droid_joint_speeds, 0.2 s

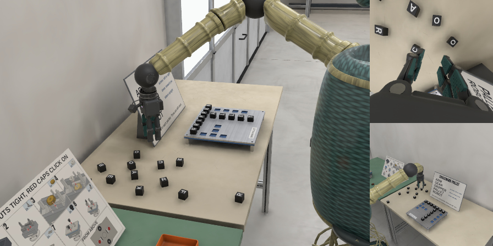R joints 118 14 50 89 -58 -62 4, 790 32 121, -1 0 -100, 80 -60 -1, 42. Torso joints 633. Base. Camera -72 1139 833, 49 -76 -43, -85 -52 -4

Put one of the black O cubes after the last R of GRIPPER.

[-0.31, -0.37, 0.14, -0.58, 0.04, -0.11, -0.43, 0.62, -0.003, 0.000, 0.000, 0.00]
